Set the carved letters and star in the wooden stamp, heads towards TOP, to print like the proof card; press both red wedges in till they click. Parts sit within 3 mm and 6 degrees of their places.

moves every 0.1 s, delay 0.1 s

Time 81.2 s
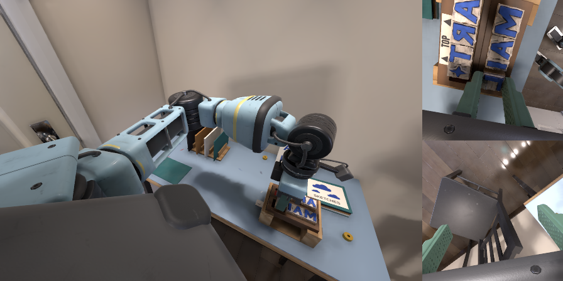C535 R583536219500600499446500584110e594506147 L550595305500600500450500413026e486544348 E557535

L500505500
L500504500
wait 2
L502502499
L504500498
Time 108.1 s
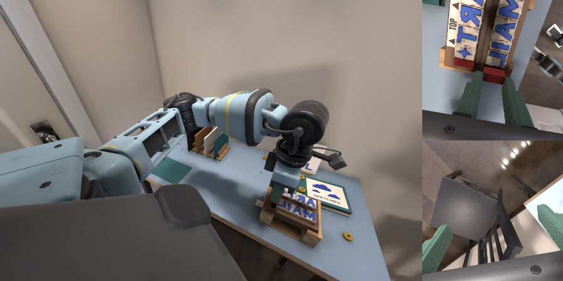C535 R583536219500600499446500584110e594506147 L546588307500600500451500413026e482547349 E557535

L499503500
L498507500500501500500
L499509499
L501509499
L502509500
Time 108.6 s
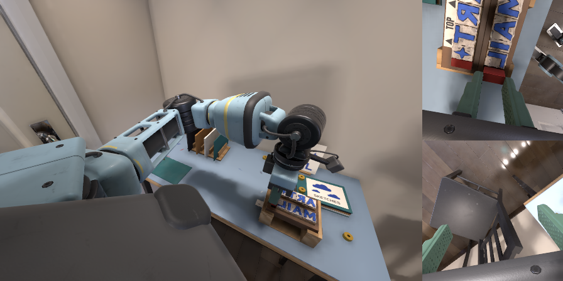C535 R583536219500600499446500584110e594506147 L545591307500600500450500414026e481548350 E557535

L501508500
L500507500
L499506500
L499505500
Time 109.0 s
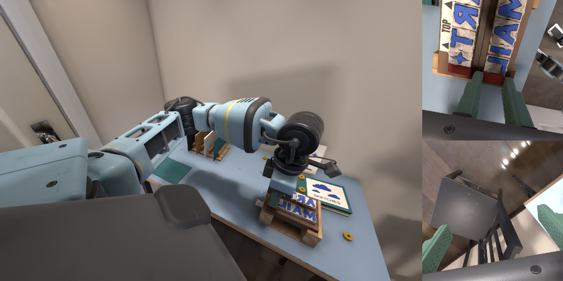C535 R583536219500600499446500584110e594506147 L546594307500600500450500414026e481550350 E557535

L500504500
hold
L499505500
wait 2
L499506500
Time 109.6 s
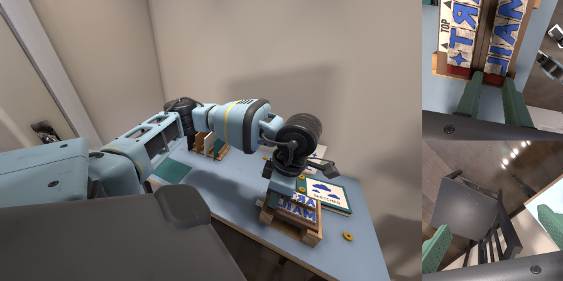C535 R583536219500600499446500584110e595506147 L546595307501600500450501414026e481550350 E557535

L500508500
L500511500
L499514500
L499515500
L499516500
L499516500500500502500
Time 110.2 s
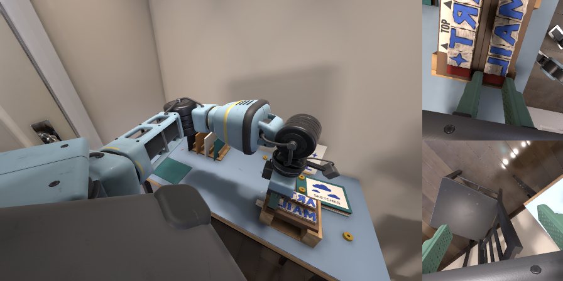C535 R583536219500600500446500584110e595506147 L546595307502600500450501414026e481550350 E557535

L499516500
hold
hold
L499510500
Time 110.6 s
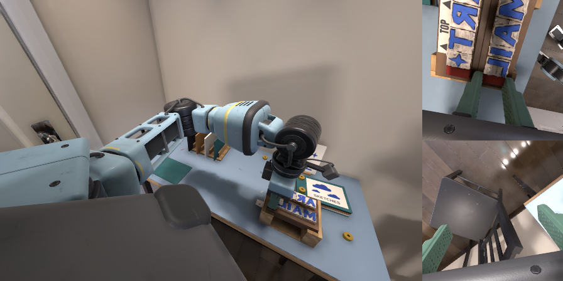C535 R583536219500600500446500584110e595506147 L546596307501600501450501413026e481551350 E557535

L499506500
L499503500
L499500500
L499498500
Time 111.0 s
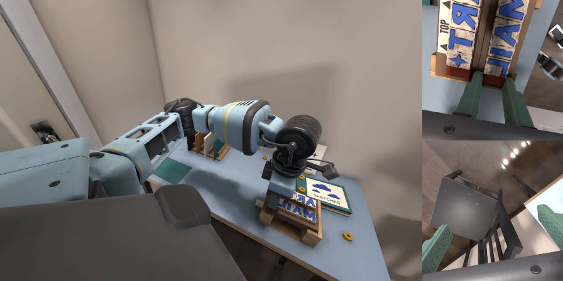C535 R583536219500600499446500584110e594506147 L546596307501600500450501413026e481550350 E557535

L499496500
hold
hold
hold
L499500500
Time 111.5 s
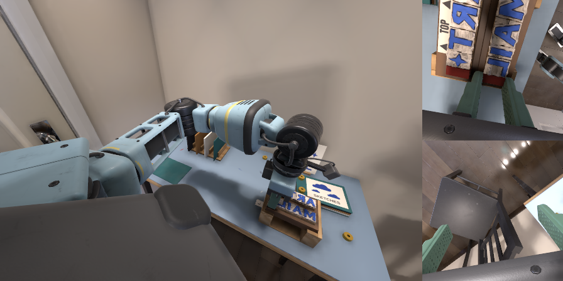C535 R583536219500600499446500584110e594505147 L546595307500600500450500413026e481550349 E557535

L499501500500500500510
L499502500500500500507
hold
L500500500
L500498500
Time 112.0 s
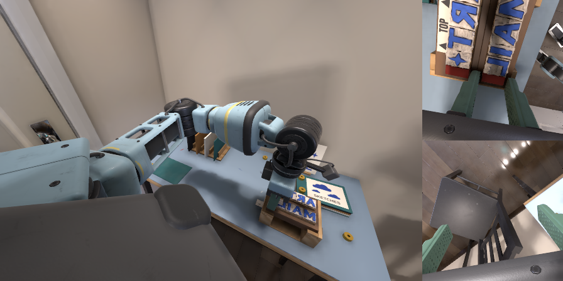C535 R583536219500600499446500584110e594506147 L545596307500600500450500414033e481551350 E557535

L500492500
L501485499500500500540e503489499
L505476494500500500540
L510469488500500500540
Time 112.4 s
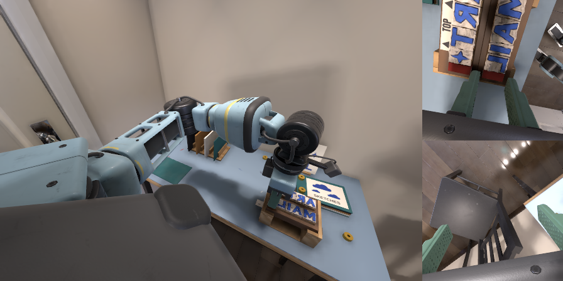C535 R583536219500600499446500584110e594506147 L546592307500600500450500414033e482548349 E557535

L518466480500500500540
L524467473500500500540e533471484
L526469471500500500540e533468481
Re500500500 L525471473500500500540e529469479
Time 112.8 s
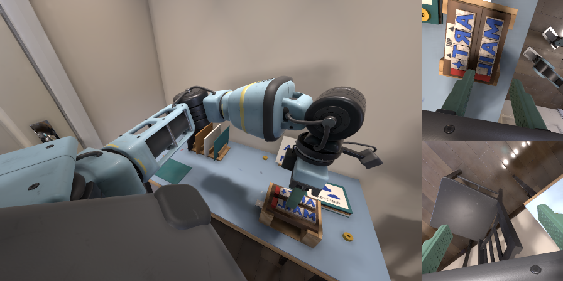C535 R583536219500600499446500584110e594506147 L554577297500600501450500413060e496536343 E557535

L519478479500500500540e520474483
L512486487500500500528e511483489
L505494495
L501499499
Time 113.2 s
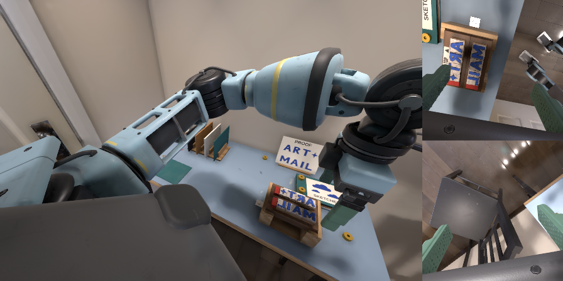C535 R583536219500600499446500584110e594506147 L561569290500600501450500413110e502528338 E557535

hold
hold
hold
hold
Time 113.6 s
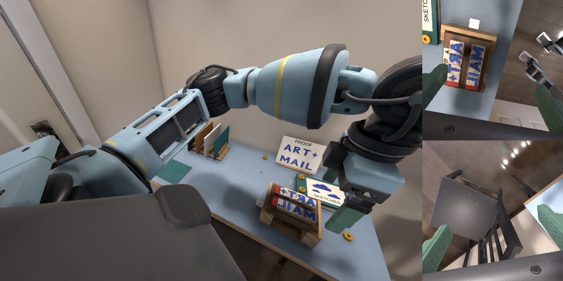C535 R583535219500600499446500584110e594506147 L561568289500600501450500413109e502528337 E557535

hold
L500500500
hold
hold
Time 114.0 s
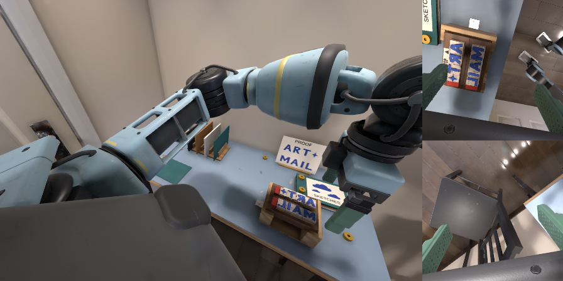C535 R583535219500600499446500584110e594506147 L561568289500600501450500413109e502528337 E557535

done
